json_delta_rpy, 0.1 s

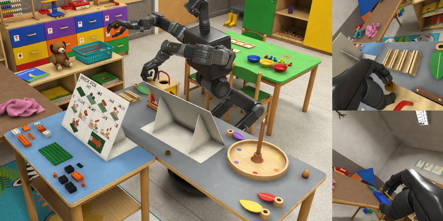R 514 -374 1070, 73 -22 -64, 61 -19 77, 26, tips 15 26 124, 24 67 126, 6 67 126, -10 41 66, -21 40 60. L 438 27 907, 0 0 -100, -91 42 0, 28, tips 14 -26 124, 24 -68 125, 6 -69 125, -10 -41 66, -21 -39 60. Base. Camera 1268 1744 1812, -41 -76 -51, -88 47 2

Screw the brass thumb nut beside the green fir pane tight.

{"left": {"position": {"x": 0.0, "y": -0.8, "z": 0.1}, "rotation": {"roll": 0.0, "pitch": 0.1, "yaw": 11.5}}}
